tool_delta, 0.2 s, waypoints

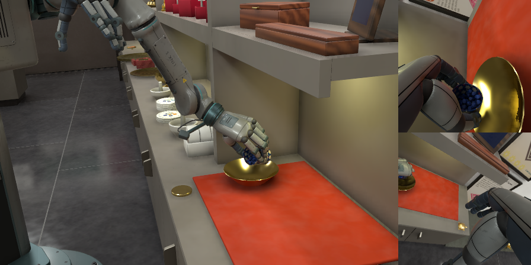R -200 81 754, 0 100 0, 98 0 -20, 93, tips 15 -10 122, 21 103 119, 4 105 123, -13 105 119, -28 101 98. L 120 414 977, 53 83 19, -60 20 77, 43, tips 15 -15 122, 21 -72 123, 4 -73 123, -12 -70 119, -28 -68 108. Camera 946, -2 33 94, 100 6 0

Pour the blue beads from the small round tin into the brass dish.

R500500500 L503500505502491512485t501474494i500513498m500508498r500501500l500500500
